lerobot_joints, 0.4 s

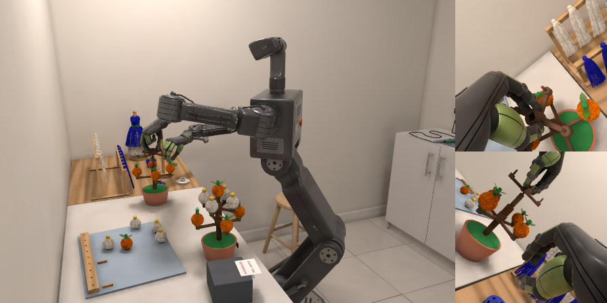R joints 52 40 -63 82 -49 36 98, 554 -58 142, 27 56 -78, 18 77 61, 20, tips 15 29 124, 24 64 126, 7 65 125, -10 40 66, -22 39 60. L joints 104 28 -102 102 64 -94 108, 534 129 248, 2 0 -100, -82 -57 -2, 18, tips 15 -29 124, 24 -61 125, 6 -64 125, -10 -42 56, -22 -42 51. Torso joints 452. Base. Camera -263 1544 721, 29 -91 -29, -95 -30 -1
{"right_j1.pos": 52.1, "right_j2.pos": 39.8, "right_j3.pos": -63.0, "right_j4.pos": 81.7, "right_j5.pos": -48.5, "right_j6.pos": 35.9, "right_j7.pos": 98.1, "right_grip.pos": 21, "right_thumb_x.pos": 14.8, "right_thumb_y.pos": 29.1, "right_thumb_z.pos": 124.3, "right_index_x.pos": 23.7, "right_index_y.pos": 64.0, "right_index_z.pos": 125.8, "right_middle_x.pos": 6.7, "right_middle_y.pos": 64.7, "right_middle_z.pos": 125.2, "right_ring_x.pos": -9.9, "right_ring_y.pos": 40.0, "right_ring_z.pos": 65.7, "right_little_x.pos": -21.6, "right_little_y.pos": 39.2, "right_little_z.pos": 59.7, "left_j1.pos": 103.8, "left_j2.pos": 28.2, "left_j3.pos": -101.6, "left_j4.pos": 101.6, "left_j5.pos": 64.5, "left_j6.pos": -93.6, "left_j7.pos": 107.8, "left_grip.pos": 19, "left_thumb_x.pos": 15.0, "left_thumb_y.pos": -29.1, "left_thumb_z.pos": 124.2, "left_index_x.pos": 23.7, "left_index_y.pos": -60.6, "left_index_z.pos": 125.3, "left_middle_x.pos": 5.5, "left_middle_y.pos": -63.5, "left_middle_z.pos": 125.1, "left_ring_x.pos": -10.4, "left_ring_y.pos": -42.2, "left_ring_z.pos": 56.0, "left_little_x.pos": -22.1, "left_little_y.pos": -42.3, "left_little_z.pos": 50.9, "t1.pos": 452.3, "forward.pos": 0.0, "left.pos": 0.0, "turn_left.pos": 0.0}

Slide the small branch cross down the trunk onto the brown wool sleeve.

{"right_j1.pos": 52.1, "right_j2.pos": 39.8, "right_j3.pos": -63.0, "right_j4.pos": 81.7, "right_j5.pos": -48.5, "right_j6.pos": 35.9, "right_j7.pos": 98.0, "right_grip.pos": 21, "right_thumb_x.pos": 14.9, "right_thumb_y.pos": 29.1, "right_thumb_z.pos": 124.4, "right_index_x.pos": 23.7, "right_index_y.pos": 63.5, "right_index_z.pos": 125.4, "right_middle_x.pos": 6.8, "right_middle_y.pos": 64.8, "right_middle_z.pos": 125.2, "right_ring_x.pos": -9.9, "right_ring_y.pos": 40.1, "right_ring_z.pos": 65.2, "right_little_x.pos": -21.3, "right_little_y.pos": 39.2, "right_little_z.pos": 59.7, "left_j1.pos": 102.4, "left_j2.pos": 28.2, "left_j3.pos": -102.2, "left_j4.pos": 101.6, "left_j5.pos": 63.0, "left_j6.pos": -92.8, "left_j7.pos": 108.6, "left_grip.pos": 3, "left_thumb_x.pos": 16.2, "left_thumb_y.pos": -43.7, "left_thumb_z.pos": 119.8, "left_index_x.pos": 22.2, "left_index_y.pos": -53.7, "left_index_z.pos": 123.4, "left_middle_x.pos": 5.5, "left_middle_y.pos": -56.6, "left_middle_z.pos": 122.3, "left_ring_x.pos": -10.6, "left_ring_y.pos": -42.4, "left_ring_z.pos": 55.8, "left_little_x.pos": -21.5, "left_little_y.pos": -41.9, "left_little_z.pos": 51.1, "t1.pos": 452.3, "forward.pos": 0.0, "left.pos": 0.0, "turn_left.pos": 0.0}
